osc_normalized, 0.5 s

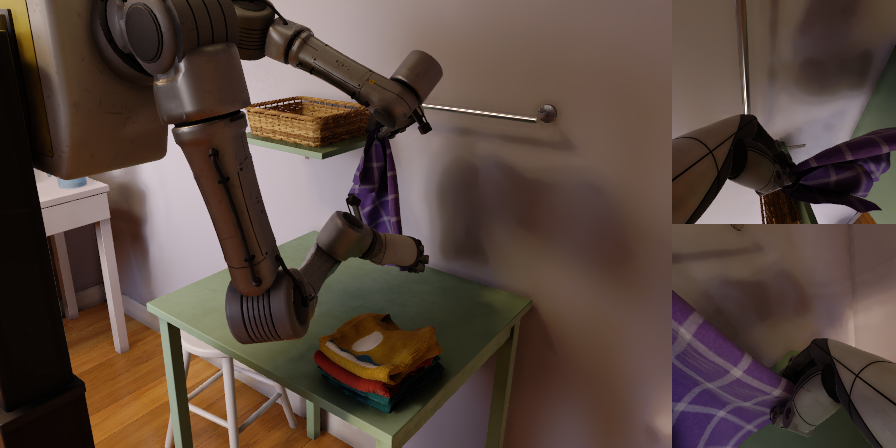R 648 -207 127, 70 36 -62, 46 -89 0, 22, tips 15 30 134, 25 69 135, 6 69 135, -11 67 132. L 672 -122 393, 1 77 -64, -100 1 0, 0, tips 18 -46 135, 26 -57 137, 5 -54 136, -11 -51 131. Base. Camera -352 -831 662, 72 59 -36, 64 -77 0

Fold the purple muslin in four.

[0.027, -0.040, -0.008, 0.004, 0.000, -0.064, 0.87, 0.004, 0.032, 0.000, 0.000, -0.049, 0.001, 0.000, -0.050, 0.001, 0.000, -0.060, 0.001, 0.000, 0.000, 0.000, 0.000, 0.000, 0.000, 1.00, 0.000, 0.000, 0.000, 0.000, 0.000, 0.000, 0.000, 0.000, 0.000, 0.000, 0.000, 0.000, 0.000, 0.000, 0.000]
